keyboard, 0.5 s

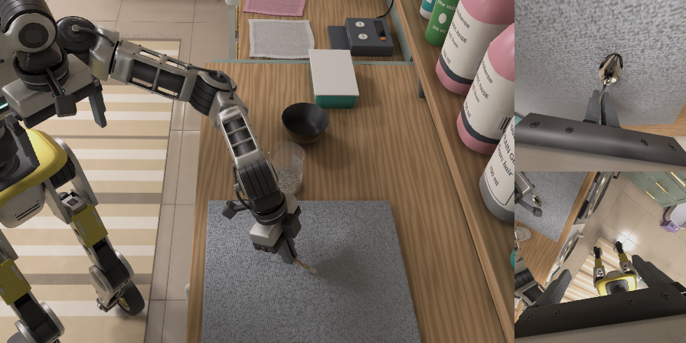R -274 605 575, 0 100 0, -69 0 -72, 110. L 94 925 569, 34 93 -18, 47 0 88, 6. Camera 978, 2 76 65, 100 -3 0

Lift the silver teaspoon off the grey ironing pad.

L> a39 r1 w13 e39 x6
